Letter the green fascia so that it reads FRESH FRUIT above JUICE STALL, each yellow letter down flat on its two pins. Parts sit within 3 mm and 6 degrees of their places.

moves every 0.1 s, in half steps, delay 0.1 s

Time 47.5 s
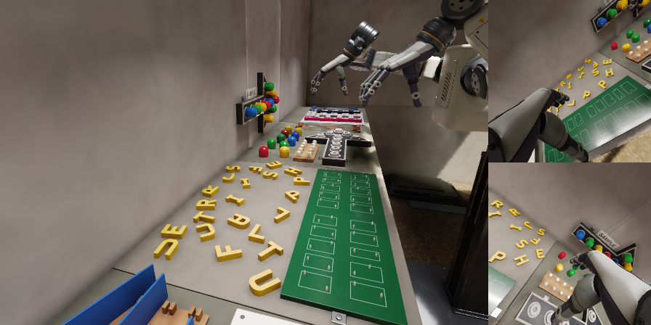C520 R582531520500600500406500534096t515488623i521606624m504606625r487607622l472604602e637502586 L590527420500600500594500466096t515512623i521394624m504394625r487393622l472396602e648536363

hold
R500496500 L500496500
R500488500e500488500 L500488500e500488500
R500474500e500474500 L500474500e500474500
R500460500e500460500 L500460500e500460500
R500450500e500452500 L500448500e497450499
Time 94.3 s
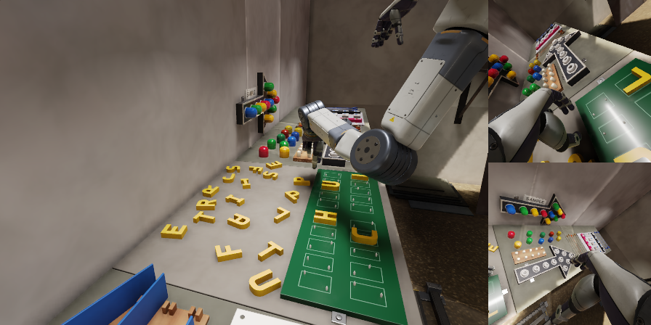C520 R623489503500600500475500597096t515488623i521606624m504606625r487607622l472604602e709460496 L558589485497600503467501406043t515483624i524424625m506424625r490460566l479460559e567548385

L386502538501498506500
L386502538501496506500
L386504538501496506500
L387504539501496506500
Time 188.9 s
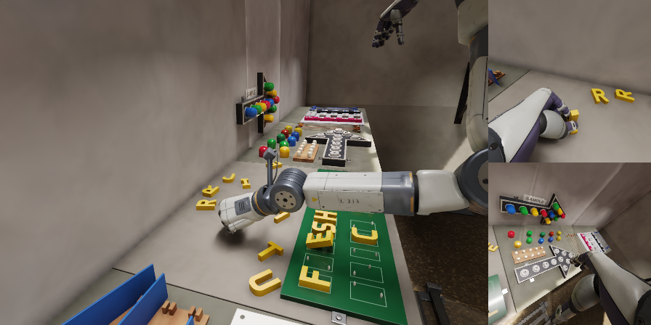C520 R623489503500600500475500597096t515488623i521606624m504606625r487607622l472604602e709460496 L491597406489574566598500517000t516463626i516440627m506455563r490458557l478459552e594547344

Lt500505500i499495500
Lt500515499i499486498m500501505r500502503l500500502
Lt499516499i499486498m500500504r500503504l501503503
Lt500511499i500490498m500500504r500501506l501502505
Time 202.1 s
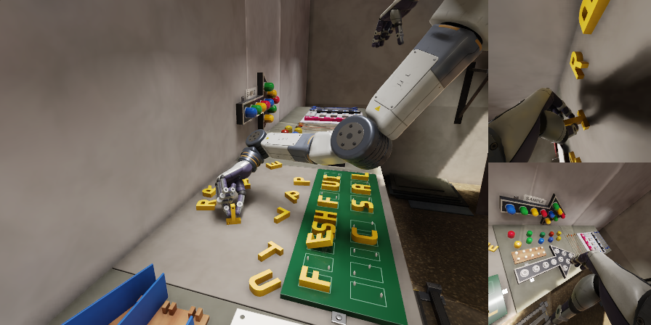C520 R623489503500600500475500597096t515488623i521606624m504606625r487607622l472604602e709460496 L490596412510567426599500513001t515467625i516444627m507457575r490460566l478461560e561544389

Lt501490496i502512495m500500497r500500497l501500497
L500500500t501485495i502515494
Lm500500497r500500497
Lm500500497r500500497l501499497
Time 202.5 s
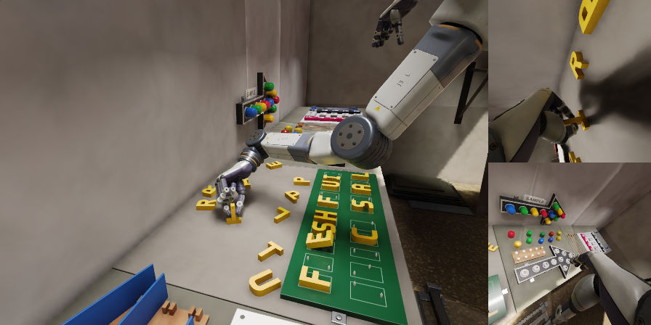C520 R623489503500600500475500597096t515488623i521606624m504606625r487607622l472604602e709460496 L490596412510567426599500513000t515466624i516445625m507457572r490460563l479461557e561544389

Lm500500497r500500497
Lt502487496m500500497
Lm500500497r500500497l500500498
L500496500
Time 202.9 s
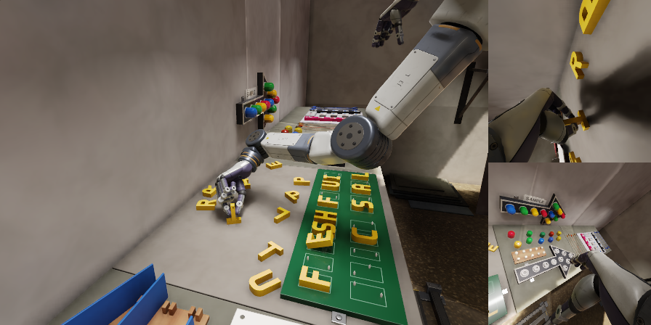C520 R623489503500600500475500597096t515488623i521606624m504606625r487607622l472604602e709460496 L490596412510567426599500513000t515466624i516445625m507457567r490460559l479460554e561544389

L500488500m500500497r500499497l500500498
L499484498507494500500
L500484496521486504500m500500497l500499498e497498483
L500488491534476508500e502502476
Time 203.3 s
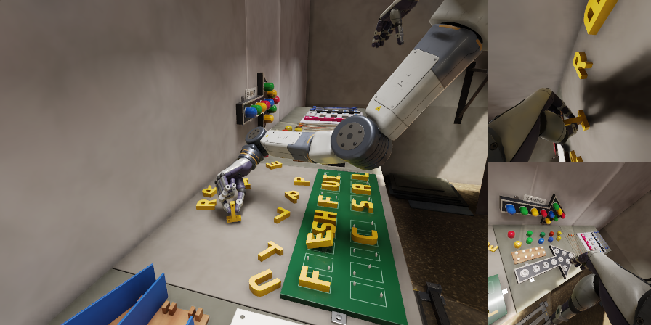C520 R623489503500600500475500597096t515488623i521606624m504606625r487607622l472604602e709460496 L490594412512571430599500517000t515466624i516445625m507457565r491459557l479460552e561543387

L500492488546468513500m500499498r499499499
L501496486553462516500
L503498485556458521500
L504498484553458525500m500499499r500498499l500499500
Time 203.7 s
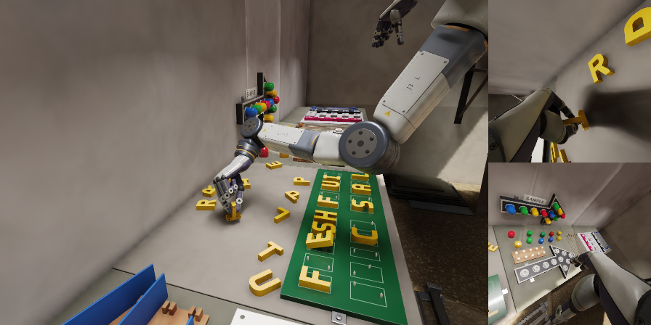C520 R623489503500600500475500597096t515488623i521606624m504606625r487607622l472604602e709460496 L490593411517590461592500539000t515466624i516445625m507456563r490458557l479459551e565546381

L507500484552458530500
L508502486549458534500
L510506485549458537500
L510508485546456540500
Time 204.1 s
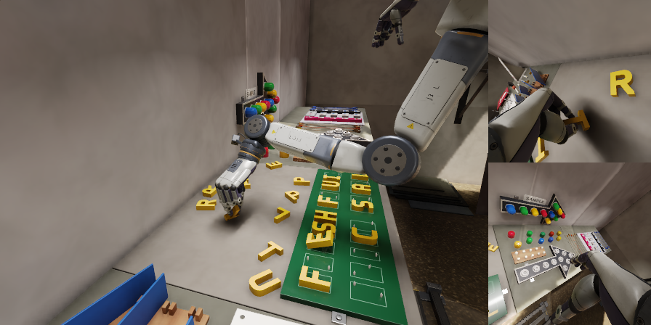C520 R623489503500600500475500597096t515488623i521606624m504606625r487607622l472604602e709460496 L491594409499600501575500566001t515466624i516445625m507455562r490457556l478458551e577552377

L511510487544458544500
L512510489538458547500e580524491
L513512490536458551500e566516474
L511512491530460549500e544506461
